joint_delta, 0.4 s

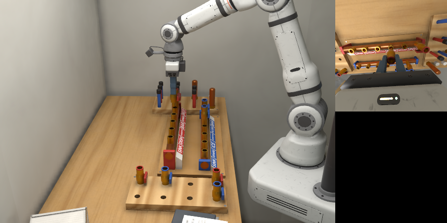R joints -10 16 103 0 61 -22, 540 86 208, 0 0 -100, 54 -84 0, 23. Torso joints 473. Base. Camera -246 1136 749, 55 -71 -43, -80 -61 -2

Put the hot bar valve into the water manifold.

R499502507499490502492 B500500500
